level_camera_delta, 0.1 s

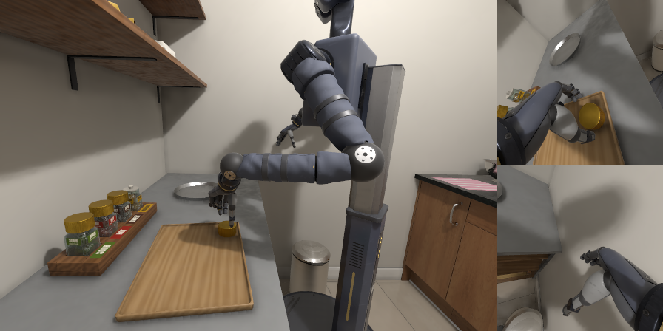R 236 174 1387, 0 100 0, -78 0 63, 96, tips 15 -12 123, 21 106 124, 4 106 125, -13 107 122, -28 104 102. L -64 328 681, 0 100 0, 39 0 -92, 76, tips 15 -1 125, 23 -92 125, 6 -92 125, -10 -40 66, -21 -39 60. Base. Camera 395, 1 22 98, 100 -2 0

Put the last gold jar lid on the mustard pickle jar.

R500500500 L501503501500500500499t500500500i500500500m500500500r500500500l500500500 B500500500
